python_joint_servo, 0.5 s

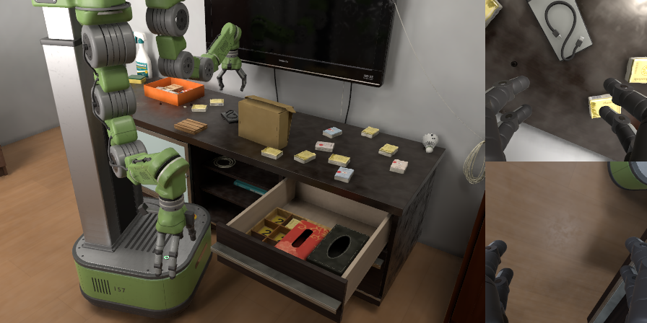R joints 42 -11 21 106 112 157 -21, 318 -415 545, 0 0 -100, 0 100 0, 126, tips 18 -74 147, 18 74 147, -18 74 147, -18 -74 147. L joints 79 11 47 55 122 144 50, 172 686 628, 0 3 -100, -99 -11 0, 82, tips 19 49 147, 18 -49 147, -18 -49 146, -18 49 147. Torso joints 432. Base. Camera 687 -1204 1271, -21 86 -47, 97 24 0
right.servo_j([0.741, -0.189, 0.362, 1.855, 1.950, 2.749, -0.362])
right.gripper.move(0.126)
right.move_thumb(0.018, -0.074, 0.147)
right.move_index(0.018, 0.074, 0.147)
right.move_middle(-0.018, 0.074, 0.147)
right.move_ring(-0.018, -0.074, 0.147)
left.servo_j([1.382, 0.189, 0.823, 0.957, 2.138, 2.515, 0.873])
left.gripper.move(0.082)
left.move_thumb(0.019, 0.049, 0.147)
left.move_index(0.018, -0.049, 0.147)
left.move_middle(-0.018, -0.049, 0.146)
left.move_ring(-0.018, 0.049, 0.147)
torso.move(0.432)
base.move(0.000, 0.000, 0.000)

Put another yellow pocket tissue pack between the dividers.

right.servo_j([0.741, -0.233, 0.444, 1.804, 1.980, 2.715, -0.332])
left.servo_j([1.577, 0.542, 0.452, 0.775, 2.365, 2.204, 1.081])
